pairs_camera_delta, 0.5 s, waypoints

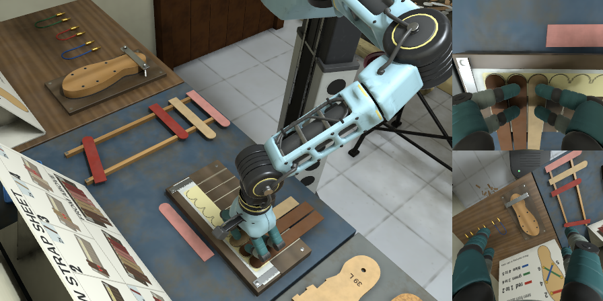R -281 -413 976, -6 69 72, 24 71 -66, 112, tips 19 -66 131, 19 66 131, -19 66 131, -19 -66 131. L 46 182 875, -3 67 74, -63 -59 50, 18, tips 19 17 108, 19 -17 108, -19 -18 109, -19 17 109. Base. Camera 1590, 6 -69 -72

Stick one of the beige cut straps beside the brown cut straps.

R: position x=-1 y=+2 z=-1 rotation rx=+0.1 ry=+0.0 rz=+0.0 | L: position x=+0 y=-8 z=-6 rotation rx=+0.2 ry=+0.1 rz=-0.1 grip=+14 thumb thumb_x=+0 thumb_y=+8 thumb_z=+3 index index_x=+0 index_y=-6 index_z=+3 middle middle_x=+0 middle_y=-3 middle_z=+1 ring ring_x=+0 ring_y=+6 ring_z=+1 | base forward=+0 left=+0 turn_left=+0.0
